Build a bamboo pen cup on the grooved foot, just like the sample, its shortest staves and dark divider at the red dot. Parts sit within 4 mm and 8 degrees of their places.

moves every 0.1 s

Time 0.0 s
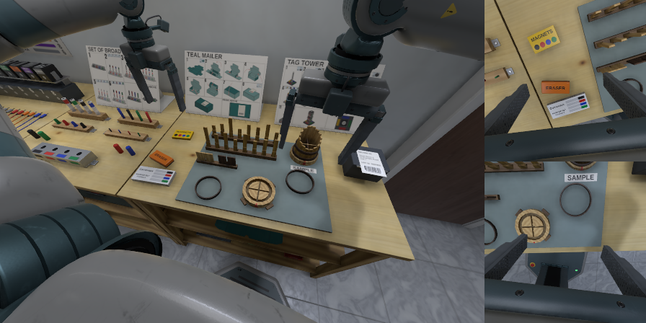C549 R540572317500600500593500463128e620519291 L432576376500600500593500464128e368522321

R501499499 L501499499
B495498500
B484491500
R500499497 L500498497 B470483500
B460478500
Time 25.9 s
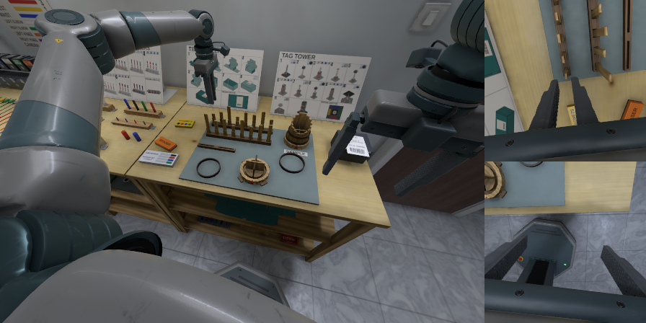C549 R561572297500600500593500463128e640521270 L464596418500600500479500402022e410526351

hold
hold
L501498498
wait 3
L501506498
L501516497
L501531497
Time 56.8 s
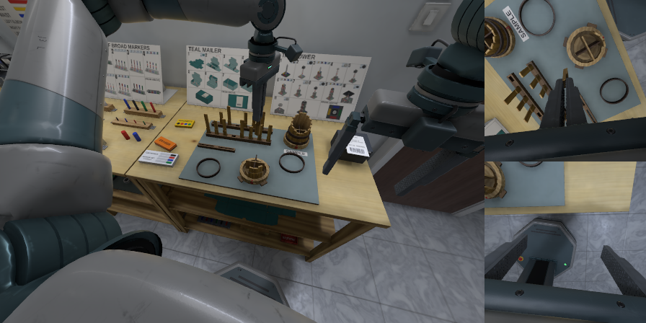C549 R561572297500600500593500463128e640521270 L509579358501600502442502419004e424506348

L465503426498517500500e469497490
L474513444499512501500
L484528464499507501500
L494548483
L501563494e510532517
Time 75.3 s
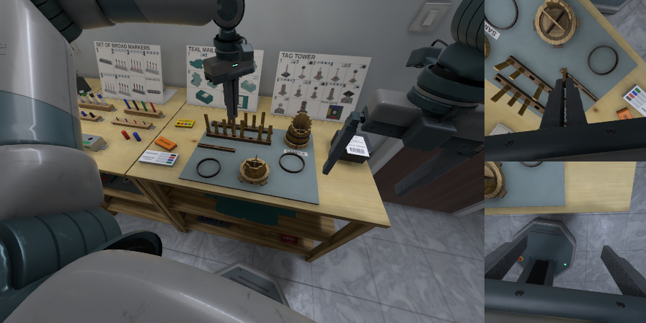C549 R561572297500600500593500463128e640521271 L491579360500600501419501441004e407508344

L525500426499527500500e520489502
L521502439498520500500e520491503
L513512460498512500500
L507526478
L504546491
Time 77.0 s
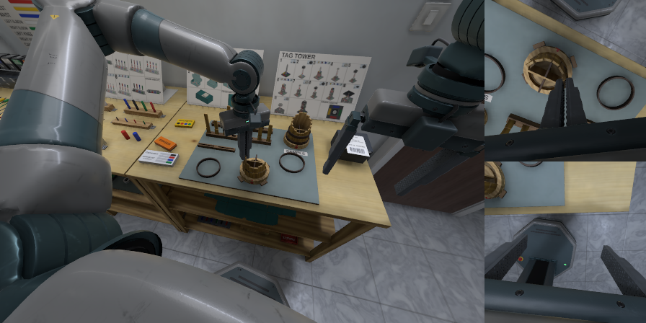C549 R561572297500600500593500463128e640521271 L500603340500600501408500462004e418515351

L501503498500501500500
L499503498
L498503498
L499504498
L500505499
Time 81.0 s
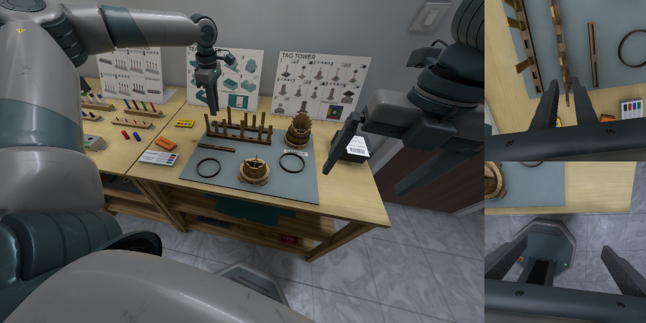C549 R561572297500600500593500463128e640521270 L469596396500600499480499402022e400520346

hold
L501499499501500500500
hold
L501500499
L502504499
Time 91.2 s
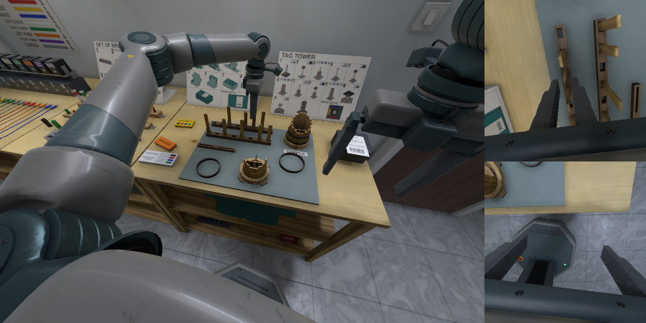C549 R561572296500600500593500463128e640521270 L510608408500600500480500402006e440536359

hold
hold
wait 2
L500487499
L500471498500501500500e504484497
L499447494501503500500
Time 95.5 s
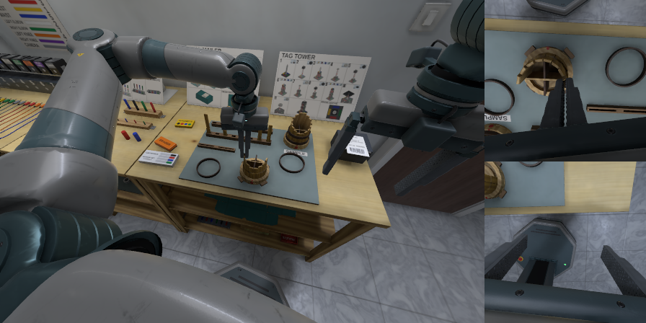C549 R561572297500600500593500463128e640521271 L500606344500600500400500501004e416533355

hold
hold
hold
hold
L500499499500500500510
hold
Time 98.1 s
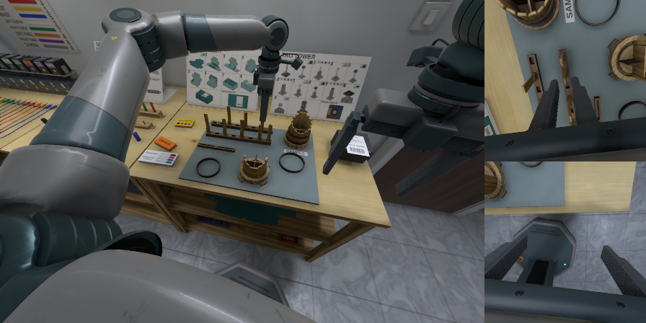C549 R561572296500600500593500463128e640521270 L519595386500600499480499402022e438526357

hold
L500504500
L500510500
L500520499
L500527499
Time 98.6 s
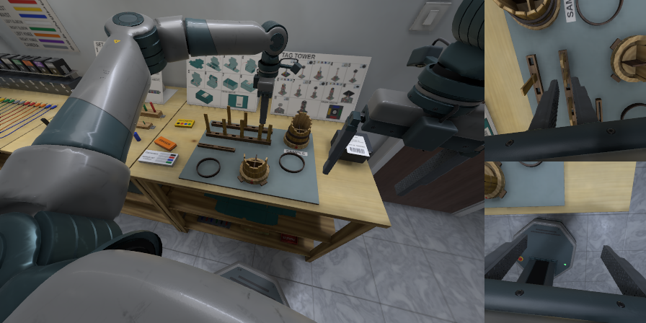C549 R561572297500600500593500463128e640521270 L519599386500600500480500402022e438527358

L500527499
L500522499
L499513499
hold
hold
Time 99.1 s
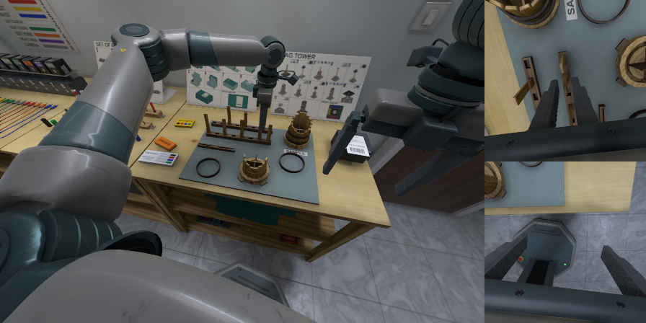C549 R561572296500600500593500463128e640521270 L519606386500600500480500402022e438532359

L500499499501500500478
hold
hold
hold
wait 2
L499486499
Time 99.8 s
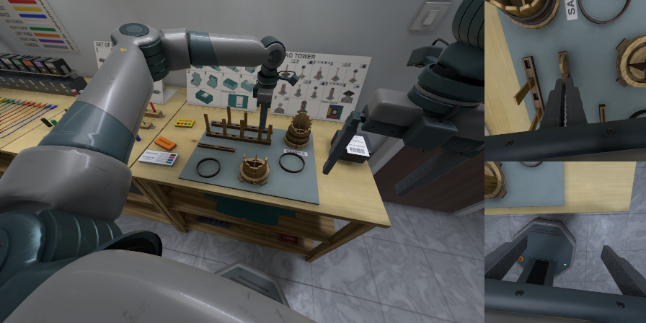C549 R561572297500600500593500463128e640521270 L519606386500600500480500402004e438532359

L499471498e502484497
L500447496500496500500e503472494
L500430491500490500500e503462491
L501423477500473500500e502457488
L502425464499457500500e500452484
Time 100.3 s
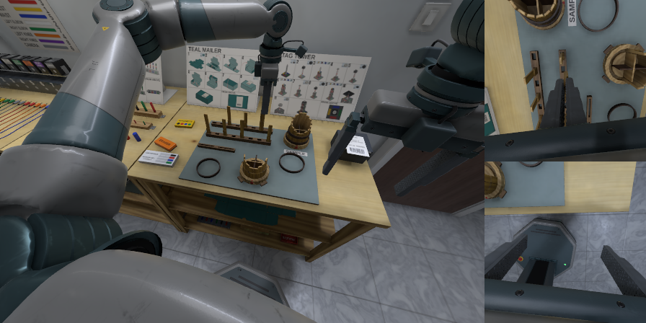C549 R561572296500600500593500463128e640521270 L519584382500600501496501400004e438521356

L502444454499445500500e499451482
L502464451499440500500e498457482
L502483451499439500500e498465484
L502493451499438500500e499472486
L502497451499438500500e501473486
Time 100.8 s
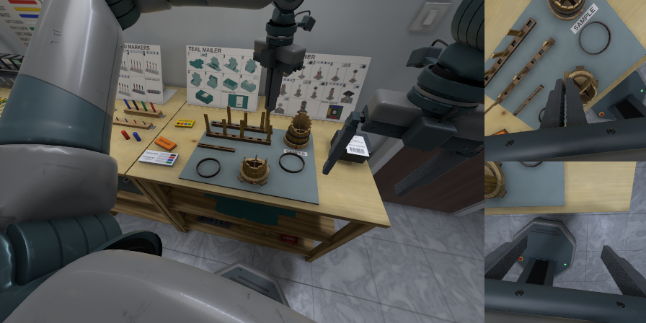C549 R561572297500600500593500463128e640521271 L520572363500600501572501430004e436503349

L502499450499437500500e502472485
L502501450499437500500e504471483
L501512458499448500500e505480488
L500527471499464500500e506495497
L499548484499481500500e507512508
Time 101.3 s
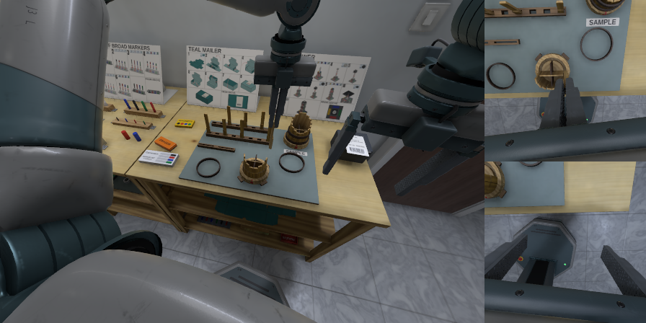C549 R561572297500600500593500463128e640521271 L521577347500600501600501495004e438493344

L497565492e508525516
L496565495499497499500e508528517
L496554496
L497533497
hold
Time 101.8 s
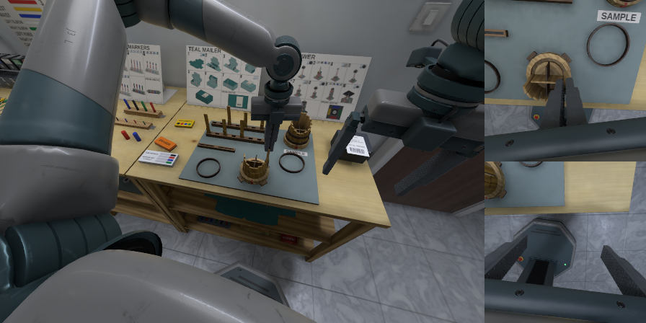C549 R561572297500600500593500463128e640521270 L520599345500600500600500500004e440502348

L499505499
hold
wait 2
L499499499
L497500498
L495501497
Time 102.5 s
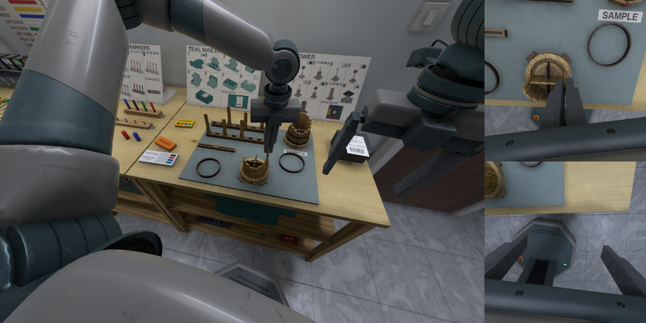C549 R561572297500600500593500463128e640521271 L520600345500600500600500500004e440503349

L495503498
L497503498
L500503499
L501503498
L501503499
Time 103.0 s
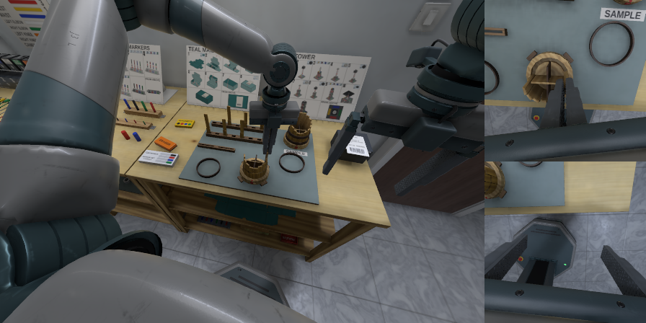C549 R561572297500600500593500463128e640521271 L519601345500600500600500500004e440503349

L500505499
L499506499
L499507499
L499506499
L499506499
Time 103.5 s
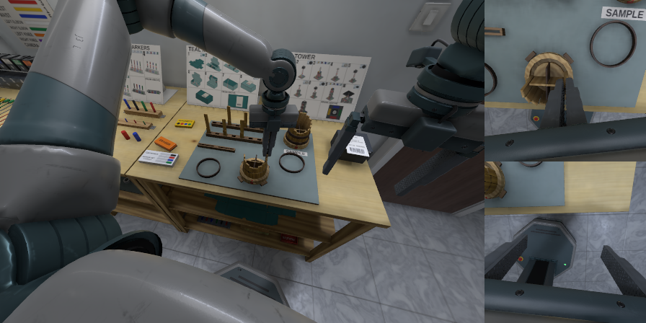C549 R561572297500600500593500463128e640521271 L519604345500600500600500500004e440505350

hold
hold
hold
L500499499500500500510
hold
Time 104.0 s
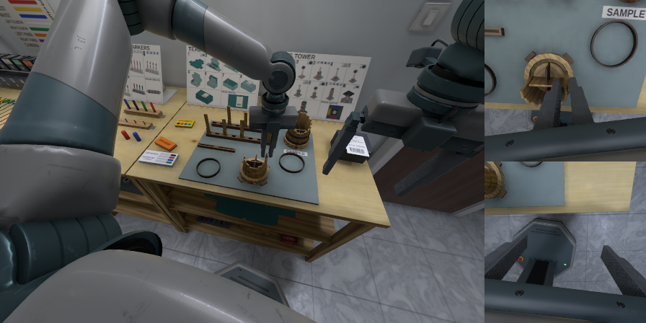C549 R561572297500600500593500463128e640521271 L519605345500600500600500500014e440505350

hold
hold
hold
L499492499
L499481499
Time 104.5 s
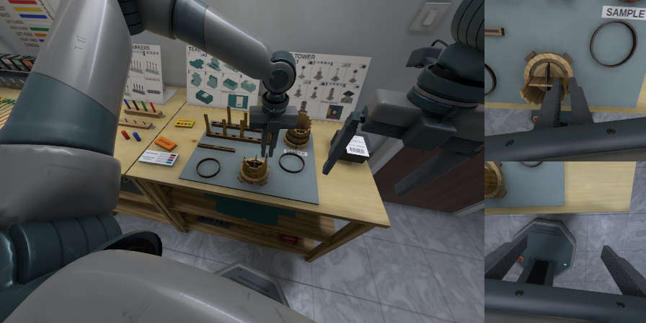C549 R561572297500600500593500463128e640521271 L519604345500600500600500500014e440505350

L497473506501496500500
L495472516501490500508
L489480535500479500500e488494496
L484488556500466500500e486500499
L478496572500457500500e486505501
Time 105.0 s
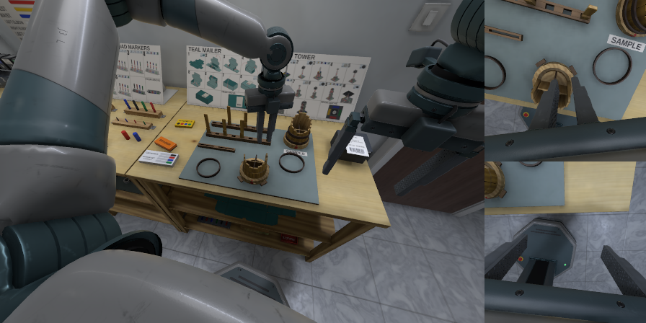C549 R561572297500600500593500463128e640521271 L516595357500600500597500525022e436502348

L476499581500452500500e490509504
L475500583500450500500
L475499584500450500500e497522510
L475499584501449501500e503526512
L475499584501450501500
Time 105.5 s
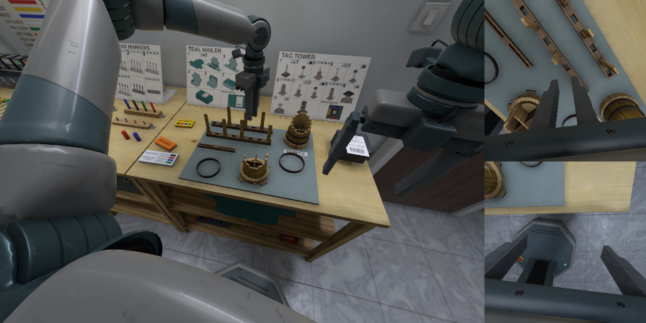C549 R561572297500600500593500463128e640521271 L506595390500600499558501581022e432508351

L477500575501455501500e512529513
L481500560501464500500e513526512
L487500539501476500500
L493499520502487500500
hold
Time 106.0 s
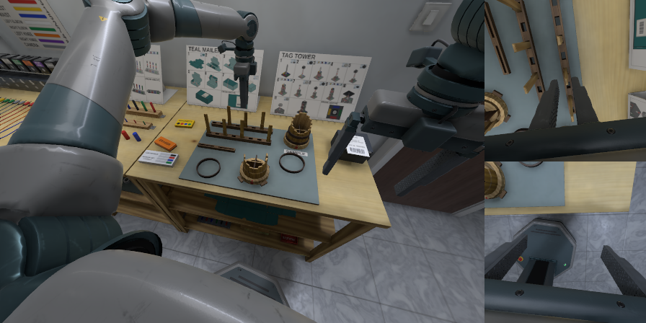C549 R561572296500600500593500463128e640521270 L499595410500600499521501598022e436516354

hold
hold
hold
L501504499
L502510499
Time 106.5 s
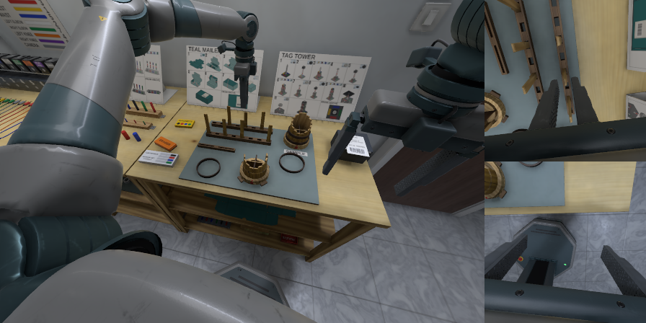C549 R561572296500600500593500463128e640521270 L500596410500600500520499598022e435516354

L502520498
L501528498
L499528498
L499522499500500500500
L499512499
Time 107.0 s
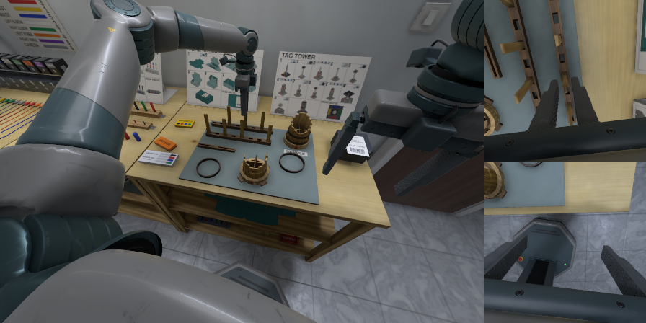C549 R561572296500600500593500463128e640521270 L500606410500600500520500598022e436521356

hold
hold
L500499499500500500478
hold
hold
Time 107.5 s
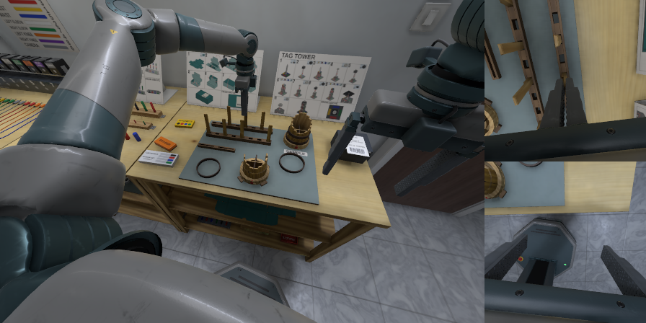C549 R561572296500600500593500463128e640521270 L500607410500600500520500598004e436522356

hold
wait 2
L500487499
L500472499e505488497
L500448499e505477493
L500431495500503500500e505470490
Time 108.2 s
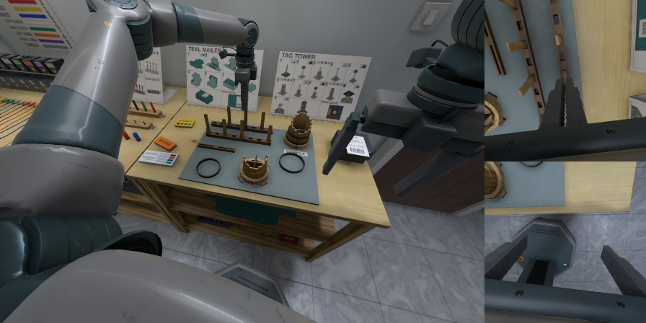C549 R561572296500600500593500463128e640521270 L500597410500600500520500598004e436518355

L500424480500515500500e497466487
L500429462500531500500e486466484
L499449440500549501500e473473484
L498470425500562501500e466483487
L498487415499570501500e464493490
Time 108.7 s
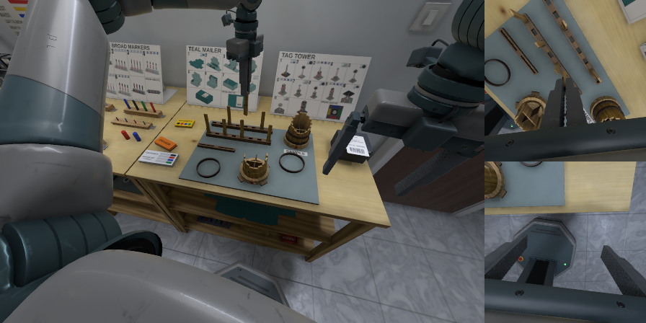C549 R561572297500600500593500463128e640521271 L500575392500600501568499573004e428505349

L498495412499574500500e467498492
L499499411498575500500e473502494
L499499412499574500500e479504496
L499500422499565500500e486504498
L499502436499553501500
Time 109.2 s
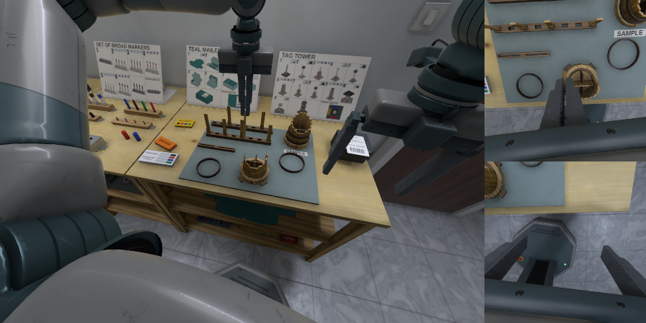C549 R561572297500600500593500463128e640521271 L500574358500600501598500482004e416504345

L499514458498534501500
L500529477498518501500
L501550490
L502562494
L502559495e506528514
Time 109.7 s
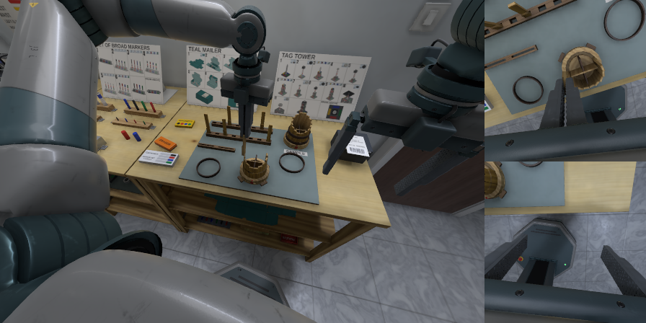C549 R561572297500600500593500463128e640521271 L501590350499600499592501461004e417511349

L502546495500500499500e505521510
L501526496
hold
hold
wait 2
L500500498
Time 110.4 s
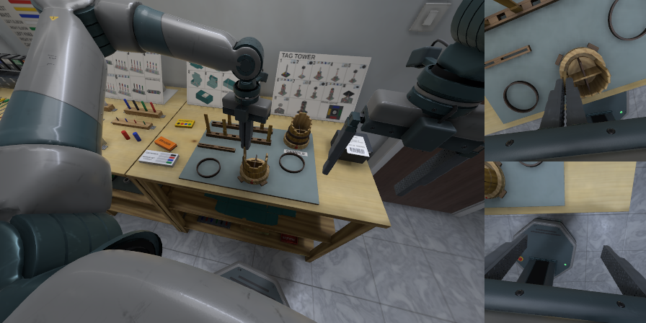C549 R561572297500600500593500463128e640521271 L501599349500600499592500461004e418516351

L501501496
L502502495
L502503496
L501504497
L499503499500499500500
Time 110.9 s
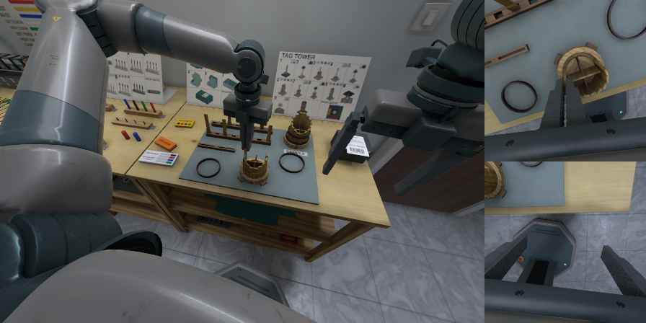C549 R561572297500600500593500463128e640521271 L502601348500600499592500461004e419516351

L498503499
L499503499
L499505499
L500506499
L500506499
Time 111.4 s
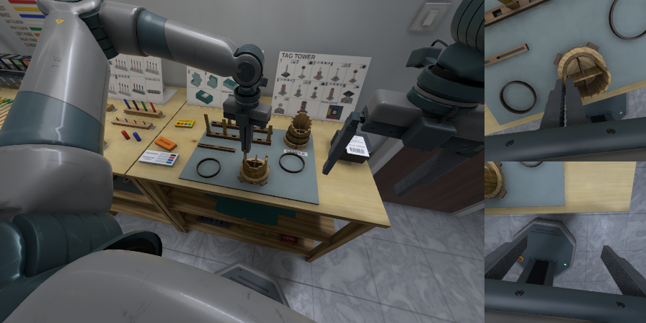C549 R561572297500600500593500463128e640521271 L501603348500600499592500461004e419517352

L500506499
L500506499
hold
hold
hold
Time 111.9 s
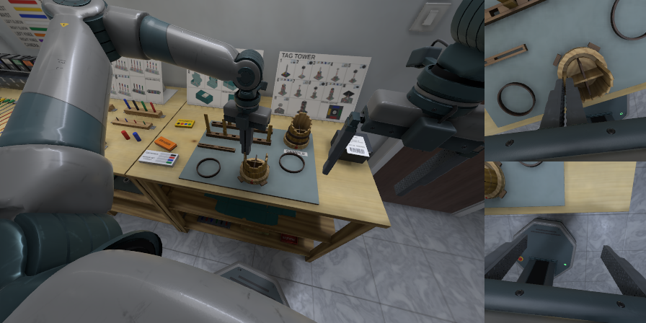C549 R561572297500600500593500463128e640521271 L501605348500600499592500461004e419519352

hold
L500499499501500500510
hold
hold
hold
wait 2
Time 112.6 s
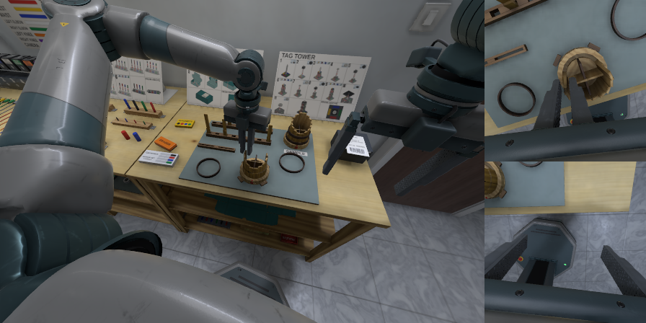C549 R561572297500600500593500463128e640521271 L502605348499600500592501461014e419519352

L499495499
L499484499
L498474503500504499500
L493472513500512499500
L487477526500523500508
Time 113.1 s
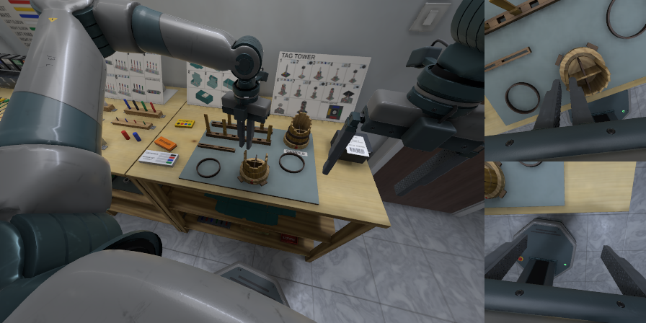C549 R561572297500600500593500463128e640521271 L500598350500600500589500455018e417516351

L480487542500536500500e479526502
L475494552500545500500e478535504
L471499559501550500500e478535503
L470499561501552500500e482524500
L470499561501553500500e488518500
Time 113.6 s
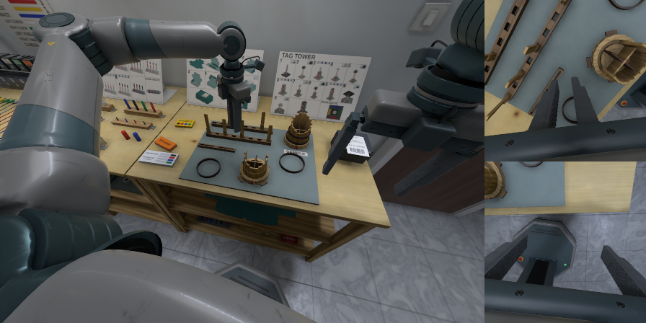C549 R561572297500600500593500463128e640521270 L490596372500600499545499411022e408527351

L471499561501554500500e492514500
L471499561502553500500
L475500551502544500500
L483499536502532500500
L491499520502519501500
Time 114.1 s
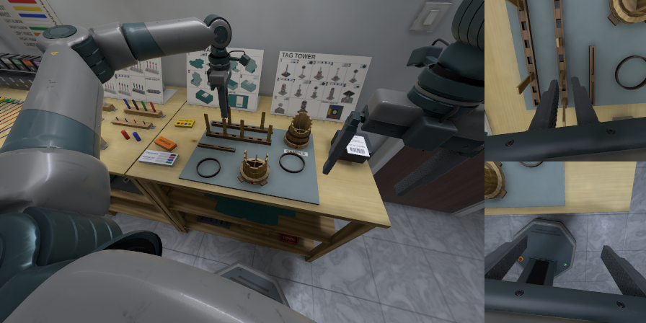C549 R561572297500600500593500463128e640521270 L480596392501600499485499401022e405531351

hold
hold
hold
L500499499
hold
L500501499
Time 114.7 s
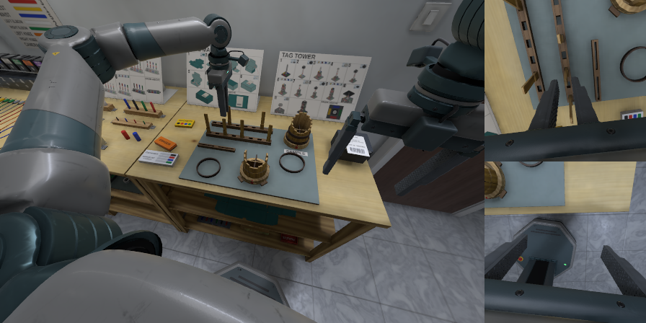C549 R561572297500600500593500463128e640521270 L480595394500600500480500402022e406532351

L500509499
L501518498
L500525498
L500525498
L500517499
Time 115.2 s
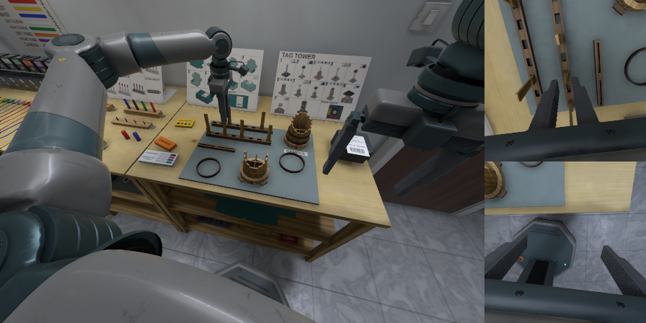C549 R561572297500600500593500463128e640521270 L480603394500600500480500402022e405535352

hold
L500502499
L500499499500500499478
hold
hold
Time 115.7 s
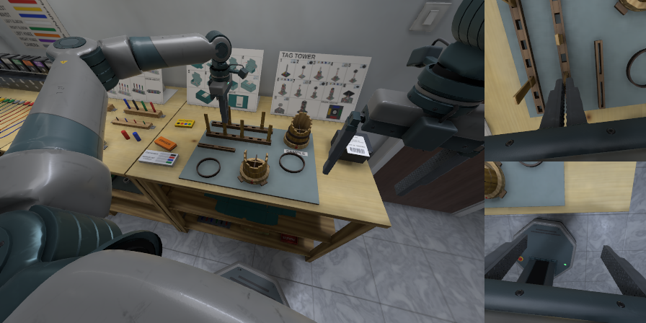C549 R561572297500600500593500463128e640521270 L480605394500600500480500402005e405536352

L500499499500500500500
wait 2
L500486499e503492500
L501471498e504485499
L503447496500496500500e507474498
L507431491500490500500e511466497
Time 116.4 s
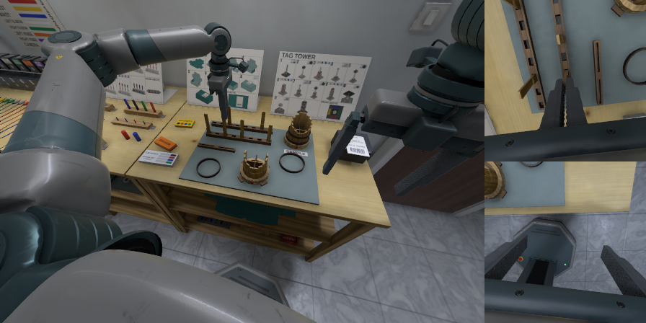C549 R561572297500600500593500463128e640521270 L480598394500600500481500402004e405533351

L517428480500475500500e515457495
L527436469500460501500e520456495
L534455460499448501500e524463497
L537474457499443500500e524471498
L537489456499441500500e523478499
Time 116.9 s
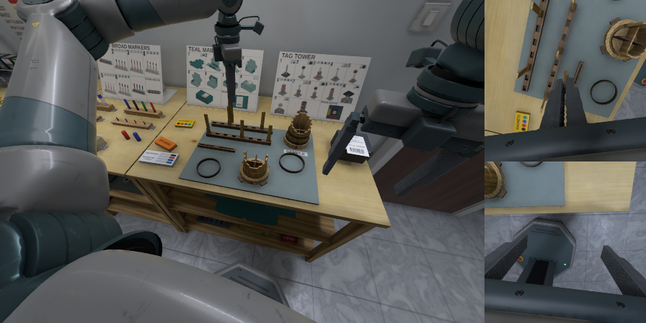C549 R561572297500600500593500463128e640521271 L490575383500600501533501406004e412517349

L537497456499441500500e524479499
L538498456499441499500e526479499
L538499456499440499500e528478498
L538499455500439499500e531476497
L539499454499439500500e534474495
